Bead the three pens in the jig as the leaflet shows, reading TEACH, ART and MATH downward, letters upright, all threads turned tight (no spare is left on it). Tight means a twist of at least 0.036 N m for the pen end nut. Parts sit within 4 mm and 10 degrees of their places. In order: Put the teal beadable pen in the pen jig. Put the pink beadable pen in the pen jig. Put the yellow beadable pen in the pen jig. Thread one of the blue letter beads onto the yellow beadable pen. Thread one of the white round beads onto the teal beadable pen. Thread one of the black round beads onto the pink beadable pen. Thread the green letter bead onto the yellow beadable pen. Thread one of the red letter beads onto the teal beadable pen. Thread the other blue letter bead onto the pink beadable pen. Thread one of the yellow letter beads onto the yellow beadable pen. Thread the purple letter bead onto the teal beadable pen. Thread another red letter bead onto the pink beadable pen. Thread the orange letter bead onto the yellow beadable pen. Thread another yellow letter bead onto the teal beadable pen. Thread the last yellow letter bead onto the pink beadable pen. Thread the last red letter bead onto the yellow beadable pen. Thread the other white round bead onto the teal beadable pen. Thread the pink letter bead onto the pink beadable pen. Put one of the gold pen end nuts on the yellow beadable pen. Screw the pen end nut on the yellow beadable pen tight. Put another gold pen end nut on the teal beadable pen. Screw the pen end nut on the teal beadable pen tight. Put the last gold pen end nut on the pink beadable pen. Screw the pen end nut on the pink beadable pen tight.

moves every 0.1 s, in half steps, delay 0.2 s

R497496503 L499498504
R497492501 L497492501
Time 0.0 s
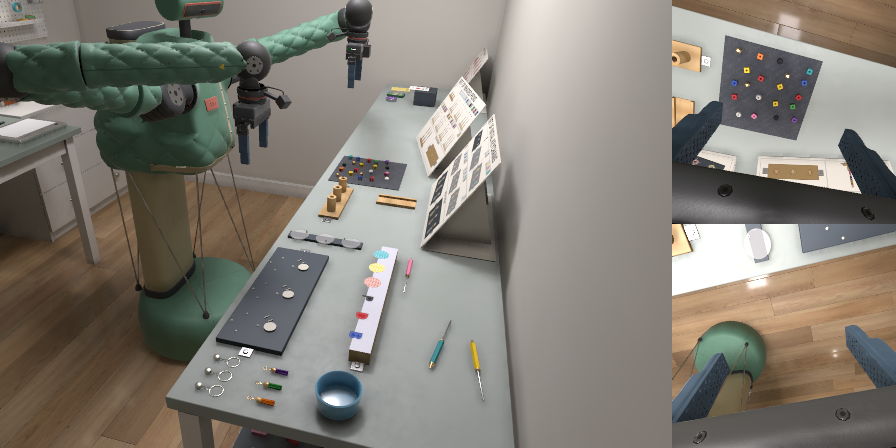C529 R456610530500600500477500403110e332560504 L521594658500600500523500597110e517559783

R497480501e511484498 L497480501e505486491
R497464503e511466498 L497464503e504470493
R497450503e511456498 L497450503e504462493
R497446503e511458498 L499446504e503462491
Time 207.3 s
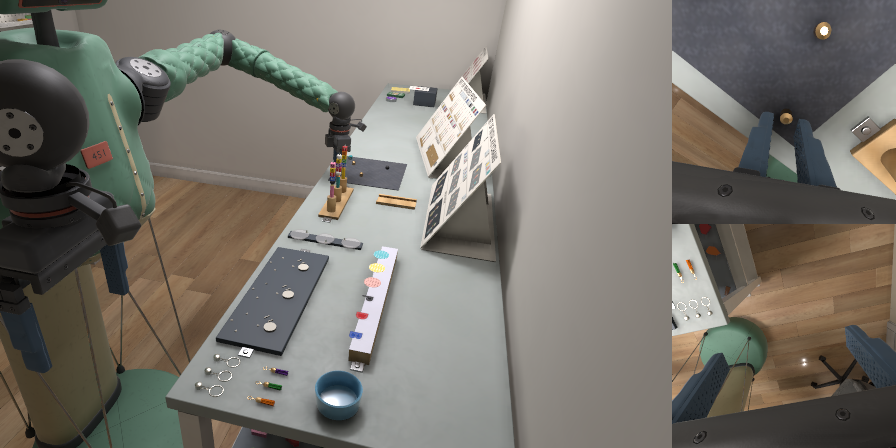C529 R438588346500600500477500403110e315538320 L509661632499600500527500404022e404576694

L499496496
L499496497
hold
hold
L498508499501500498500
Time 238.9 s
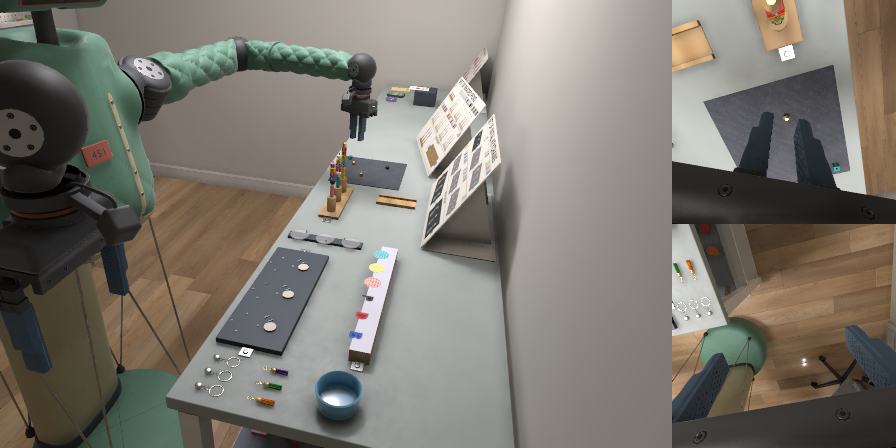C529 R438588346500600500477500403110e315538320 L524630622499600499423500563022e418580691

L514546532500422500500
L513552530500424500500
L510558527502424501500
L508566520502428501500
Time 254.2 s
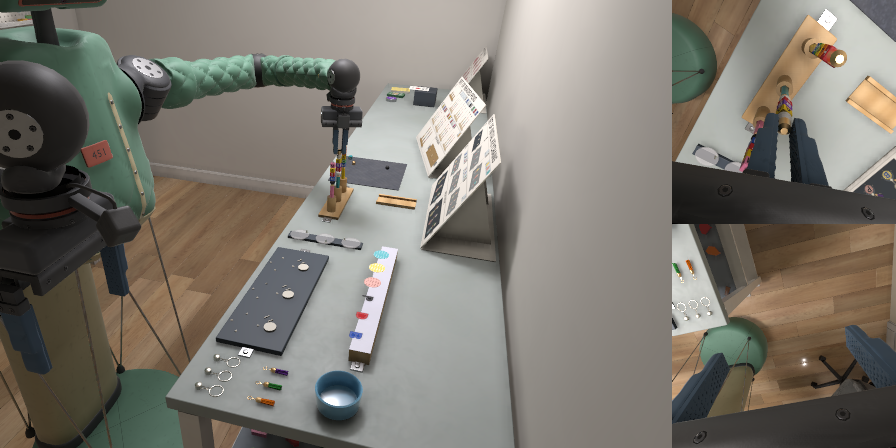C529 R438588346500600500477500403110e315538320 L509627582499600500599501512012e436592683

L499496502500548500500
L497498501499588497500
L497498501499604497500
L497498501500610500500
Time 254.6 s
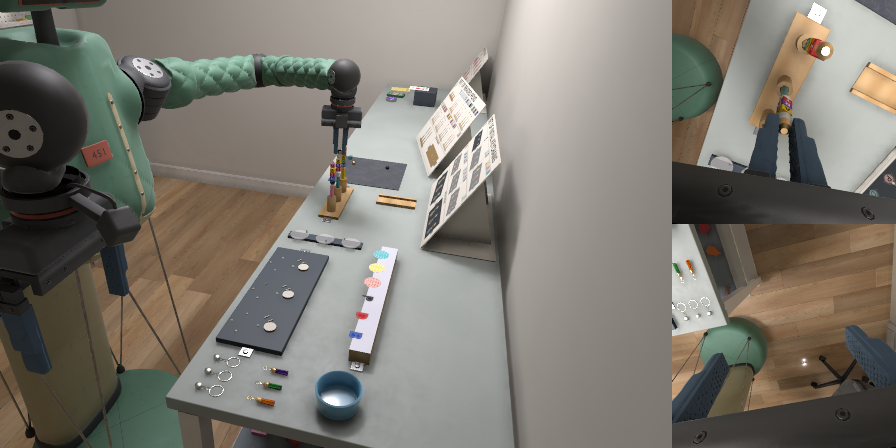C529 R438588346500600500477500403110e315538320 L509627582499600500599501488012e436592683

L500498500500612500500
L500498500500612500500
L497498501500612500500
L497498501498610499500
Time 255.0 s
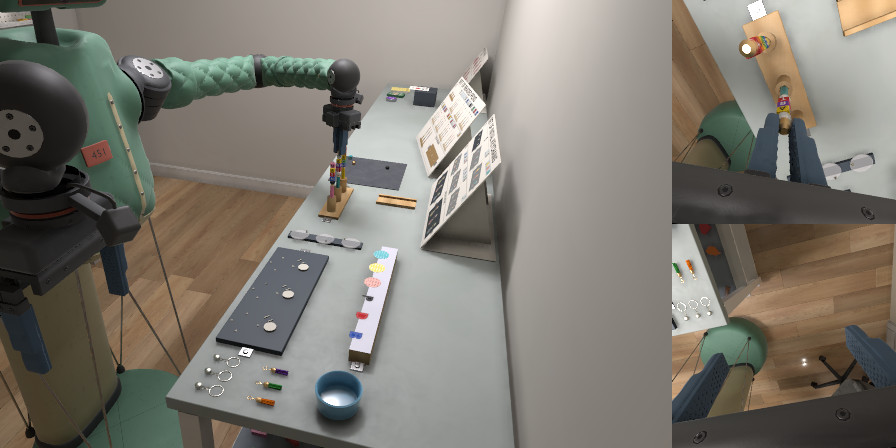C529 R438588346500600500477500403110e315538320 L509627583499600500558501419012e436592683

L497498501498612499500e502498501
L497496501498610499500
L498496499500612500500
L498498499500612500500
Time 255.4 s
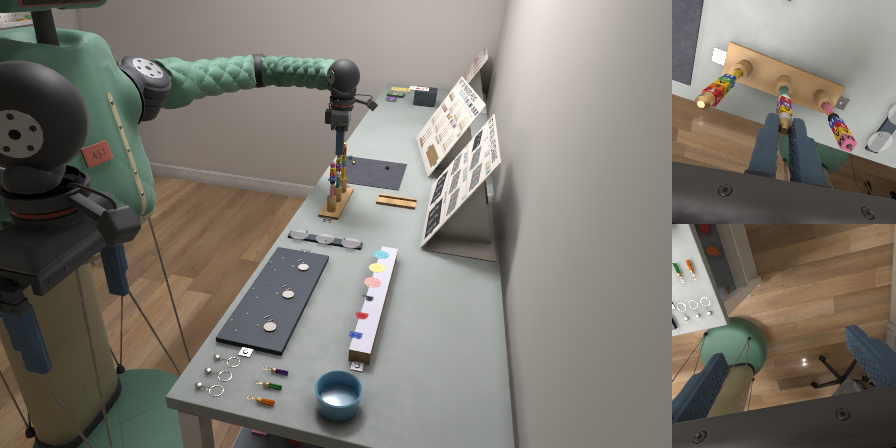C529 R438588346500600500477500403110e315538320 L509627583500600500479500402012e436592683

L498498499498612499500
L497498501498612499500
L497498501500612500500
L497498501500610500500
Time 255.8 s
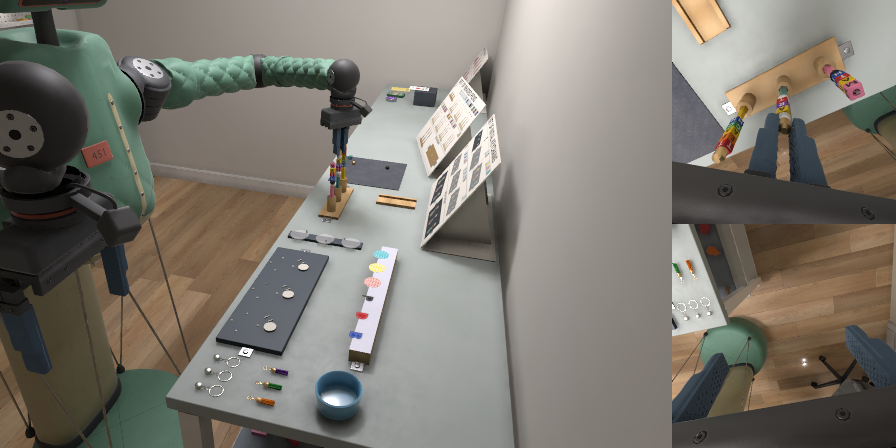C529 R439588346500600500477500403110e315538320 L509627582500600500413500450012e436592683

L499498502500610500500e508500494
L499498502500610500500
L497498501500610500500
L497498501500612500500
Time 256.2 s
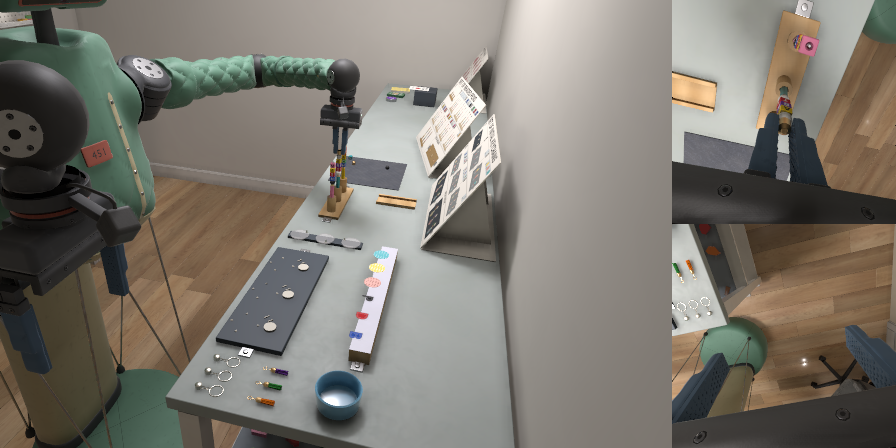C529 R438588346500600500477500403110e315537320 L509627583500600500409500540012e436592683

L498498499500610500500
L498498499500612500500
L497498501500610500500
L497498501497612501500
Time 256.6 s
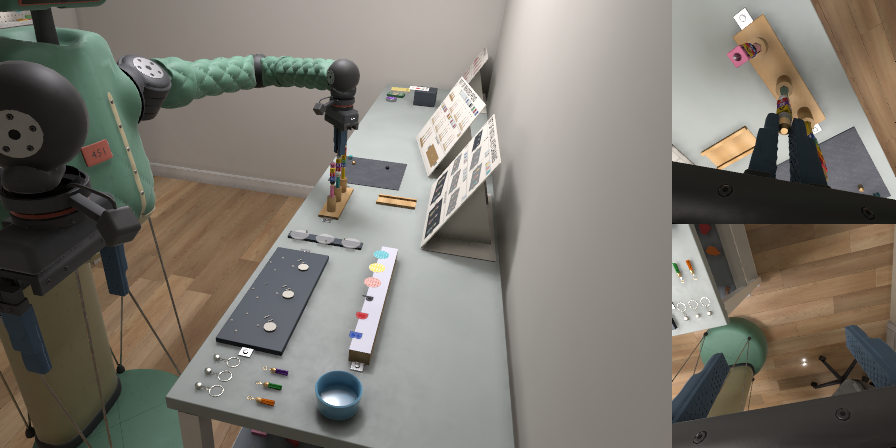C529 R438588346500600500477500403110e315537320 L509627582500600501459499591012e436592683

L497496501497610501500
L499496502500602500510e507498498
L498496499501566498507
L498496499
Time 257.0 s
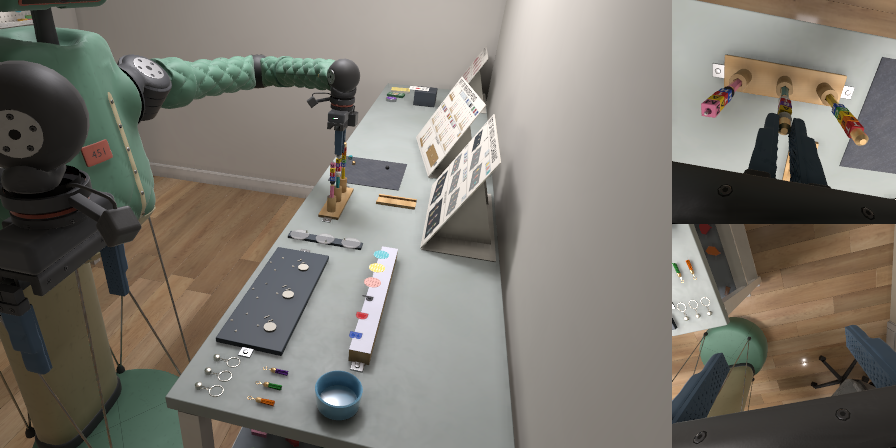C529 R438588346500600500477500403110e315537320 L509627583499600500540500592012e436592683

hold
L497500501500492500500
L497500501500454500500
L499498502500412500500
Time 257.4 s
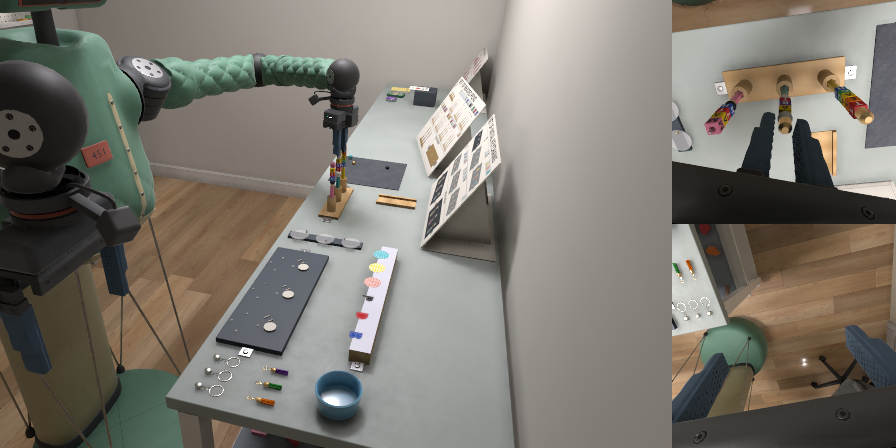C529 R438588346500600500477500403110e315538320 L509627582500600500555500584019e436591683

L499498502500394500500
L497498501500388500500
L497496501500388500500
L497496501500388500500
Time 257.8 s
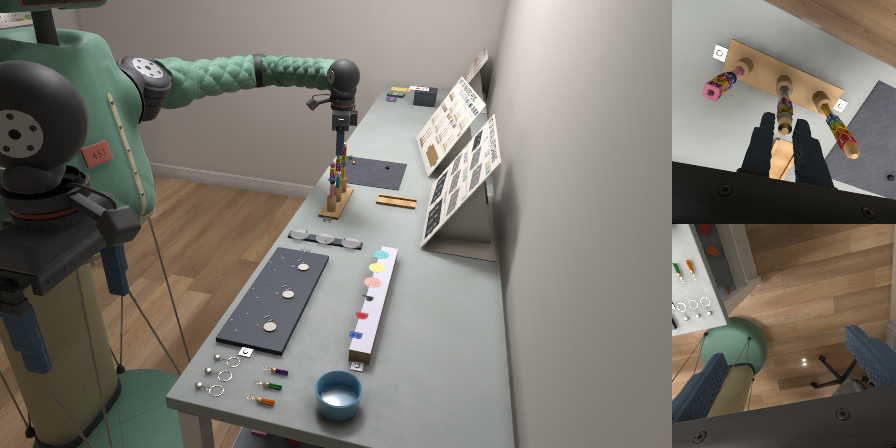C529 R438588346500600500477500403110e315538320 L509627582500600500496500600019e436592683

L497498501500388500500
L497498501500390500500
L497498501500390500500
L498498499501388498500
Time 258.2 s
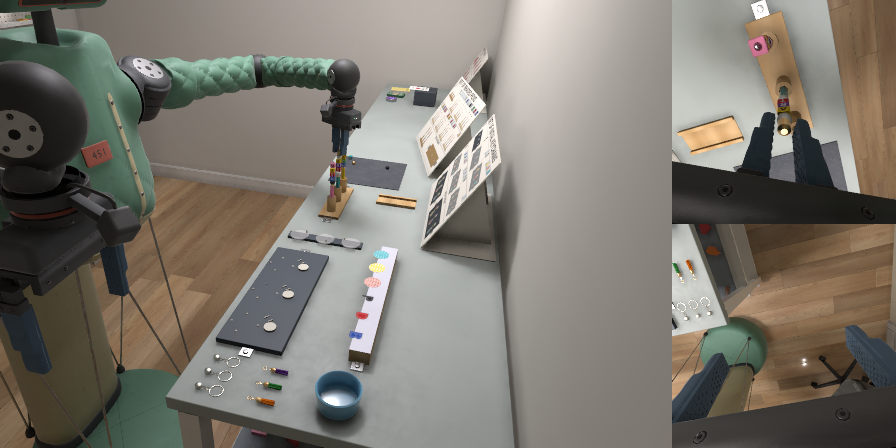C529 R438588346500600500477500403110e315538320 L509627583499600500417499555019e436592683

L500498500501390498500e508498496
L499498502500390500500
L497496501500388500500
L496498501500388500500
